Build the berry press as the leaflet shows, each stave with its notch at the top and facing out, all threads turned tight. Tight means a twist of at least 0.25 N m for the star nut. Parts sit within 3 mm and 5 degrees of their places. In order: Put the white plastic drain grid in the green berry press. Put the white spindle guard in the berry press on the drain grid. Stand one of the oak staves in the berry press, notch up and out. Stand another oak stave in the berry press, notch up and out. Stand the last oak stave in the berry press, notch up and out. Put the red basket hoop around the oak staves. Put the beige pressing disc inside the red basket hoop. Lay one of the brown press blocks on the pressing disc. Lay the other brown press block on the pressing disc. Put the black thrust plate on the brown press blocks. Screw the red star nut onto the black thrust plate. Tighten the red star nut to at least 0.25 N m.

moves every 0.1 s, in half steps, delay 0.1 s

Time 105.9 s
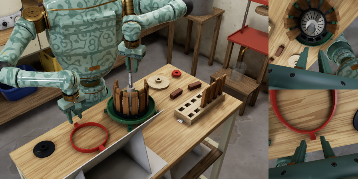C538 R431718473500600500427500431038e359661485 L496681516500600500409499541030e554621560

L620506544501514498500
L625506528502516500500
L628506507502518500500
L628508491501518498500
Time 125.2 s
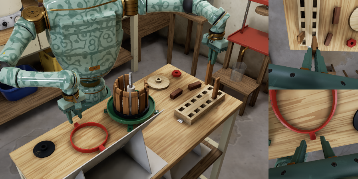C538 R431718474500600500427500432038e359661485 L583678527501600499451501587009e569634597

L382466522501530504500
L380468514501530504500
L379468504503532503500
L379466495502532501500
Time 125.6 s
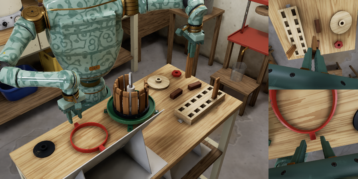C538 R431718474500600500427500431038e359661485 L559671531501600499471501596009e569631602

L381464487500532502500
L380466481500532502500
L381466476500532502500
L382466472500532502500
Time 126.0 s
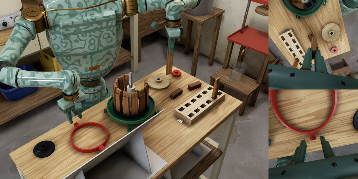C538 R431718474500600500427500431038e359661485 L535664528500600500494500600009e568626592

L383466470500530502500
L383466468500530502500
L388468466500530502500
L399472466499528502500
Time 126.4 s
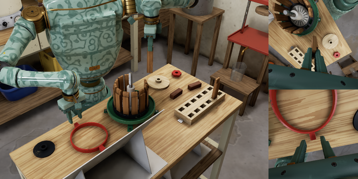C538 R431718474500600500427500431038e359661485 L511657521500600501516499599009e561618574

L423478472499520502500
L448484482499514502500
L473492492
L491498498500502500500
